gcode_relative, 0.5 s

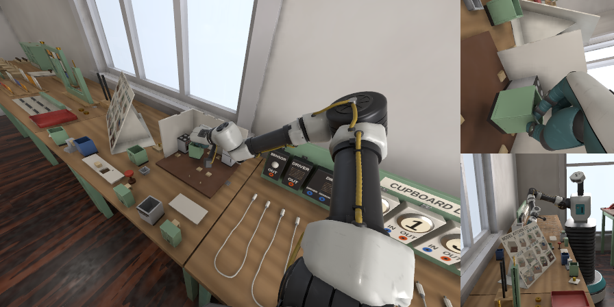R 587 -397 114, 41 -42 -81, 87 45 21, 0, tips 15 41 124, 16 55 125, 6 45 63, -10 41 56, -22 41 51. Base. Head -45 30. Camera 146 -69 503, 51 -61 -60, -70 -71 13

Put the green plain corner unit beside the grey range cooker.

G91 G1 X0.9 Y-0.2 Z-0.7
M100 (middle) 0.1 1.1 -0.8
M100 (ring) 0.4 1.7 -1.0
M100 (base) -5.0 -0.1 1.4
